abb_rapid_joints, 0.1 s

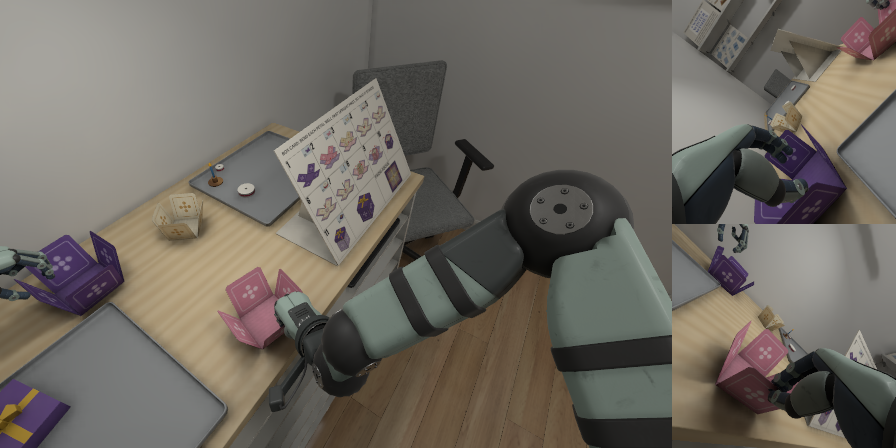R joints 115 -6 60 122 42 52 -7, 392 133 76, 26 24 -93, 74 57 36, 0, tips 12 33 104, 20 41 105, 6 44 105, -9 36 47. L joints 69 102 109 74 50 -41 -125, 387 589 122, 21 -11 -97, -88 41 -23, 32, tips 13 -17 104, 20 -62 105, 5 -61 105, -9 -34 55. Torso joints 735. Base. Camera 133 14 610, 69 8 -72, 12 -99 0
T_ROB_R: MoveAbsJ [115.0,-6.4,60.0,122.1,41.7,52.4,-7.5], vmax, fine, tool0;
T_ROB_R: g_MoveTo 0.0;
T_ROB_R: Set_thumb [12.4,33.0,103.7];
T_ROB_R: Set_index [20.4,40.6,104.7];
T_ROB_R: Set_middle [5.6,43.7,105.0];
T_ROB_R: Set_ring [-9.0,36.3,46.6];
T_ROB_L: MoveAbsJ [69.1,101.5,109.1,74.5,50.4,-40.6,-124.7], vmax, fine, tool0;
T_ROB_L: g_MoveTo 32.1;
T_ROB_L: Set_thumb [12.7,-16.6,104.3];
T_ROB_L: Set_index [19.9,-61.7,105.1];
T_ROB_L: Set_middle [4.9,-61.0,105.2];
T_ROB_L: Set_ring [-8.6,-33.8,55.3];
Set_torso [735.2];
Set_base [0.0,0.0,0.0];

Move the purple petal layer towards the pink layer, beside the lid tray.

T_ROB_R: MoveAbsJ [115.0,-6.4,60.0,122.1,41.6,52.4,-7.5], vmax, fine, tool0;
T_ROB_R: g_MoveTo 0.4;
T_ROB_R: Set_thumb [15.4,44.0,100.7];
T_ROB_R: Set_index [18.1,34.4,101.9];
T_ROB_R: Set_middle [5.4,39.8,103.1];
T_ROB_R: Set_ring [-9.1,36.3,46.5];
T_ROB_L: MoveAbsJ [62.5,94.3,121.1,56.8,61.8,-41.5,-136.3], vmax, fine, tool0;
T_ROB_L: g_MoveTo 26.3;
T_ROB_L: Set_thumb [12.6,-19.5,103.9];
T_ROB_L: Set_index [19.9,-60.2,105.2];
T_ROB_L: Set_middle [4.9,-60.0,104.7];
T_ROB_L: Set_ring [-8.0,-33.8,54.8];
